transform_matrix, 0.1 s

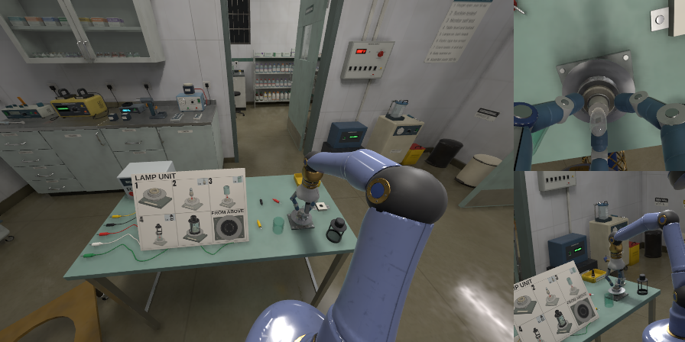R 514 -65 896, 0 0 -100, -62 -79 0, 35, tips 0 -26 146, 22 13 146, -22 13 146. Camera 28 148 1467, 81 -2 -59, -3 -100 0
matrix: 0.786 -0.618 0.000 0.514 -0.618 -0.786 0.000 -0.065 0.000 -0.001 -1.000 0.896; gripper: 0.035; thumb: 0.000 -0.026 0.146; index: 0.022 0.013 0.146; middle: -0.022 0.013 0.146

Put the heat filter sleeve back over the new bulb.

matrix: 0.794 -0.608 0.019 0.513 -0.608 -0.794 0.004 -0.060 0.012 -0.015 -1.000 0.935; gripper: 0.044; thumb: 0.000 -0.032 0.146; index: 0.027 0.016 0.146; middle: -0.027 0.016 0.146
